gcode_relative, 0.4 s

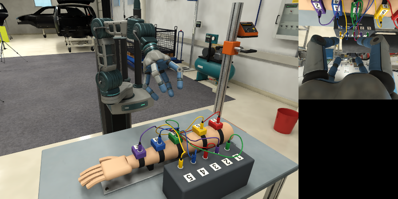R 627 -10 305, 70 3 -71, 47 73 50, 75, tips 0 -47 158, 47 0 158, 0 47 158, -47 0 157. Base. Camera 1150 -339 552, -81 40 -42, 44 90 1

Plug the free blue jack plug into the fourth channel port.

M2
